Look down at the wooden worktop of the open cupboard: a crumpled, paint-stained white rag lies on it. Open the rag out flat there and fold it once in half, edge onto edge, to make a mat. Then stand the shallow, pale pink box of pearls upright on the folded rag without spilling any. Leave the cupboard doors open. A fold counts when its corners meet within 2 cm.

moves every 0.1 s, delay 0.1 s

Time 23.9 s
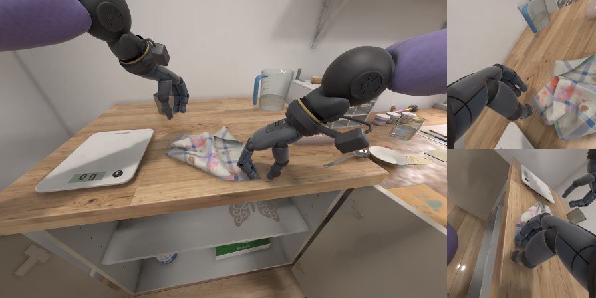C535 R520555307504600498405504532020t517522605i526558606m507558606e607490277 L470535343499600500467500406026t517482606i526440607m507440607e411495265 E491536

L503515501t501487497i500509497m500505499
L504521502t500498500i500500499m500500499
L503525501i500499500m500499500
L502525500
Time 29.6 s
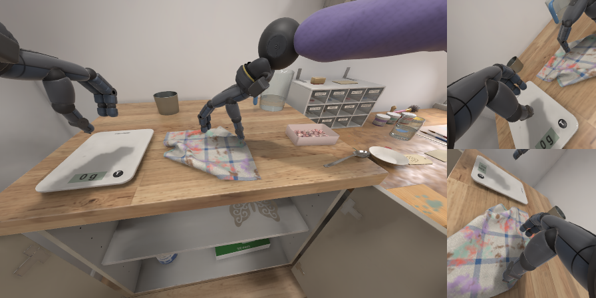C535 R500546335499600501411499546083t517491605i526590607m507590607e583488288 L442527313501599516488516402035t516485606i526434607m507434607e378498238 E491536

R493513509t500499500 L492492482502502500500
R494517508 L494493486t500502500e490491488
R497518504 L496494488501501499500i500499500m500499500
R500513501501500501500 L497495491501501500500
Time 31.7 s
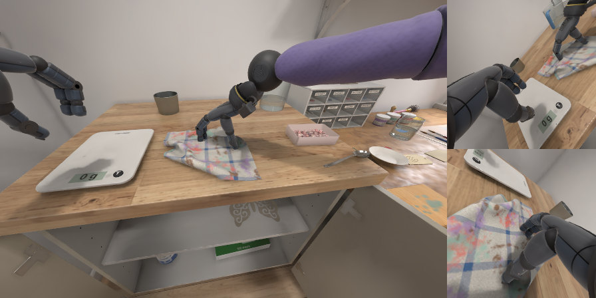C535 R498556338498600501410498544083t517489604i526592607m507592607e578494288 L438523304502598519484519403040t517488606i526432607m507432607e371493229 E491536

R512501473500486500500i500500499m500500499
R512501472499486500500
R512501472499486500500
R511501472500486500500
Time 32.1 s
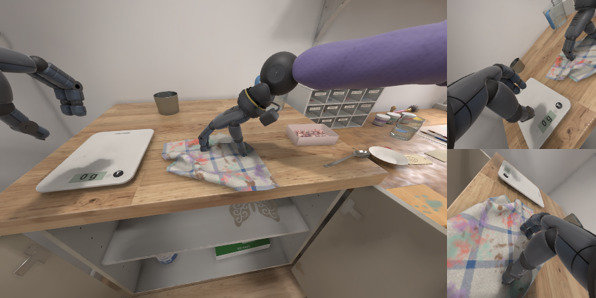C535 R502556328498600501403498526083t516489604i526592606m507592606e585496286 L438523304502598519484519403040t517488606i526432607m507432607e371493229 E491536

R510501471500486500500
R509501471499487500500
R508501471499487500500i500500501m500500501
R508501471500487500500
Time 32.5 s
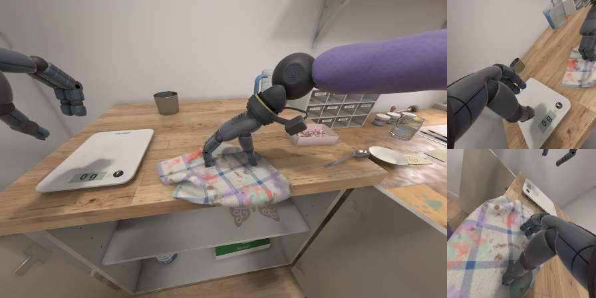C535 R505557316498600501400498506083t516488604i526592606m507592606e592497283 L438523304502598519484519403040t517488606i526432607m507432607e371493229 E491536

R508501473500489500500t502502501
R506501478499491500500
R504501485499494500500
Ri500499500m500499500
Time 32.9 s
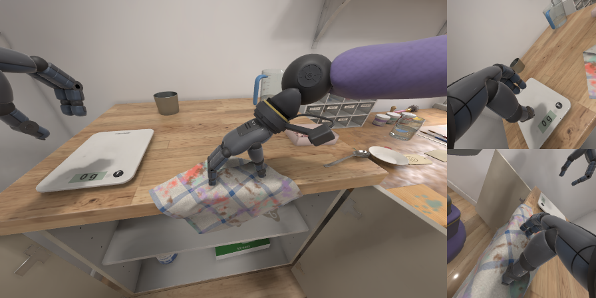C535 R508556306498600500401498489083t517488604i526593607m507593607e596498281 L438523304502598519484519403040t517488606i526432607m507432607e371493229 E491536

hold
R501501498
hold
hold
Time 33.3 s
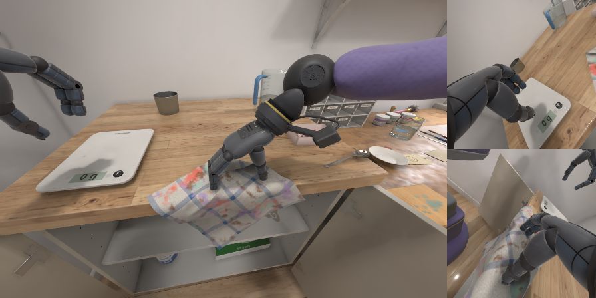C535 R508556304498600500401498487083t517488604i526592607m507592607e596498281 L438523304502598519484519403040t517488606i526432607m507432607e371493229 E491536

Rt501502501
hold
hold
hold
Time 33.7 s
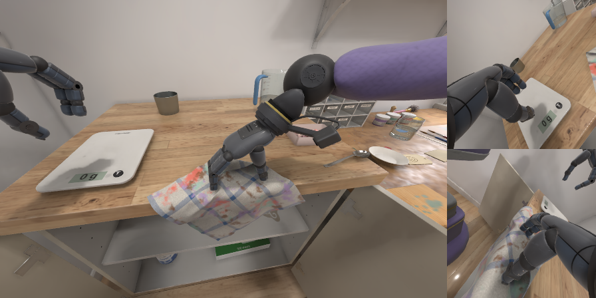C535 R508556304498600500401498487083t517489604i526592607m507592607e596498281 L438523304502598519484519403040t517488606i526432607m507432607e371493229 E491536

hold
hold
hold
hold
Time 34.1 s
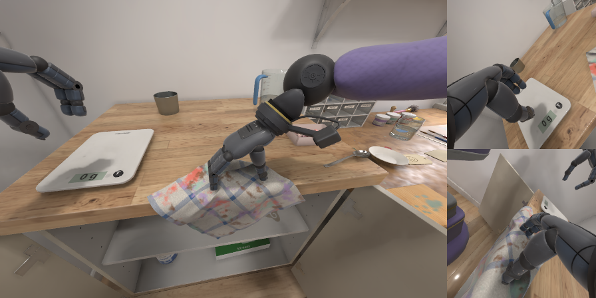C535 R508556304498600500401498487083t517489604i526592607m507592607e596498281 L438523304502598519484519403040t517488606i526432607m507432607e371493229 E491536

hold
hold
hold
hold
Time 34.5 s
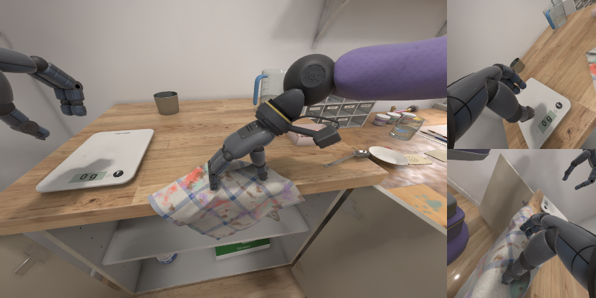C535 R508556304498600500401498487083t517489604i526592607m507592607e596498281 L438523304502598519484519403040t517488606i526432607m507432607e371493229 E491536

R501501500500501500500
R500501506500504500500
R498501513500507500500t501502500
R496501519500510500500
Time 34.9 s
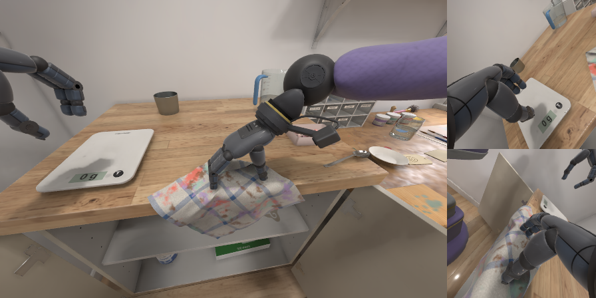C535 R508556305498600500401498489083t518489604i526592607m507592607e596498281 L438523304502598519484519403040t517488606i526432607m507432607e371493229 E491536

R496501523500513500500
R496500524500515500500
R496500523500516499500t499501500
R496501522500517499500t498498499
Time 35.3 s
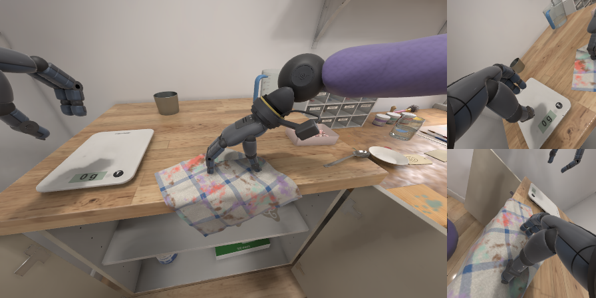C535 R507556313498600500400498504083t518490604i526592607m507592607e593498282 L438523304502598519484519403040t517488606i526432607m507432607e371493229 E491536

R496501520500517500500t498496498
R496501519500516500500t499498500
R496501518500516499500t500500501i500499500m500499500
R496501515500515499500
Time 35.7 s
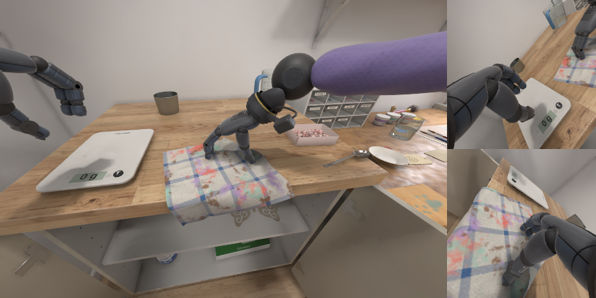C535 R505557324498600500405498530083t517487603i526592607m507592607e590498283 L438523304502598519484519403040t517488606i526432607m507432607e371493229 E491536

R497501511500512499500t500501501
R499501506500507499500
hold
R501501500
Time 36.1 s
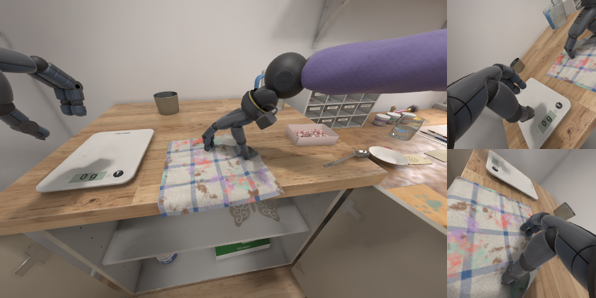C535 R503556329498600500411498546083t517488604i526591606m507591606e588498284 L438523304502598519484519403040t517488606i526432607m507432607e371493229 E491536

Rt500501501
Ri500501500m500501500
hold
Rt500502501
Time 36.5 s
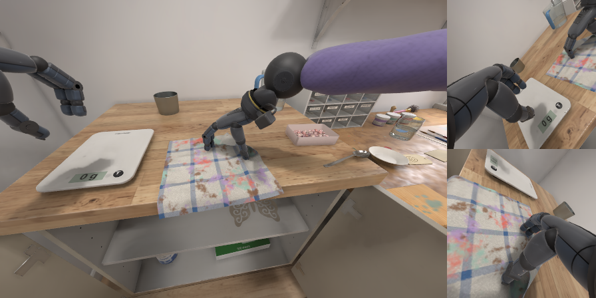C535 R503556329498600500411498546083t517488604i526591606m507591606e588498284 L438523304502598519484519403040t517488606i526432607m507432607e371493229 E491536

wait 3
Rt500501500
R501496499500500500500
R501489499
R499482501500501500500i500499500m500499500
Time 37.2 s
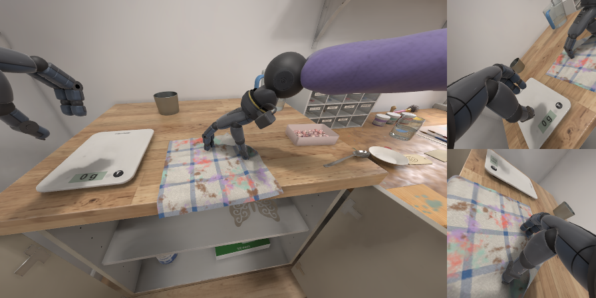C535 R503556329498600500411498546083t517489604i526592606m507592606e588497284 L438523304502598519484519403040t517488606i526432607m507432607e371493229 E491536

R496478502501502500500
R495481502500506500500t500501501i500497500m500497500
R497490501500512499500
R498496501500517499500t500505502
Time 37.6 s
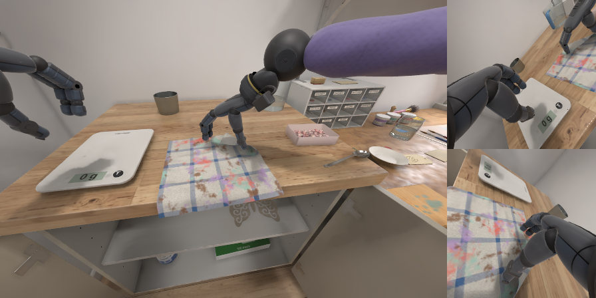C535 R502549330498600501412498548083t517490604i526591606m507591606e588494285 L438523304502598519484519403040t517488606i526432607m507432607e371493229 E491536

R499498500501519500500t500514503i500492501m500496501
R499498500501518500500t500504501i500497500m500498500
R499498500500518500500t500515502i500488501m500493501
R499498500500519501500t500498499i500499500m500500499
